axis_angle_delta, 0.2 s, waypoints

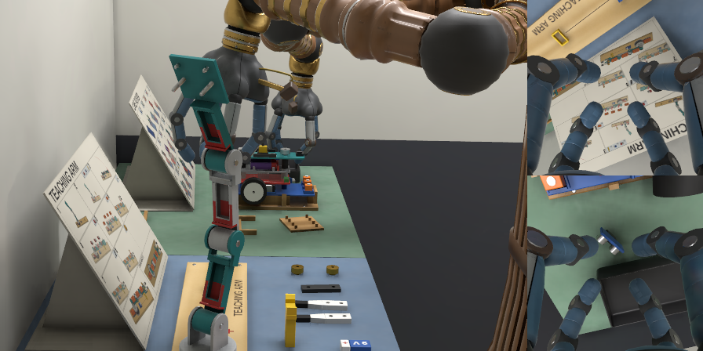R 481 -485 99, 12 -1 -99, 60 -79 9, 56, tips 0 -38 178, 38 0 179, 0 38 179, -38 0 179. L 620 352 297, 24 5 -97, -26 97 -2, 51, tips 0 35 179, 35 0 179, 0 -35 178, -35 0 179. Base. Camera 506 1751 652, 2 -96 -27, -100 -2 2

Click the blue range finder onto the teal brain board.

right position: 0.0 0.0 -1.8; gripper: 5.6; thumb: 0.0 0.1 0.0; index: 0.0 0.0 0.0; middle: 0.0 0.0 0.0; ring: 0.0 0.0 0.0
left position: 0.0 0.0 0.0; gripper: 5.1; index: 0.0 0.0 0.0; middle: 0.0 -0.1 0.0; ring: 0.0 0.0 0.0
base: 0.0 0.0 0.0
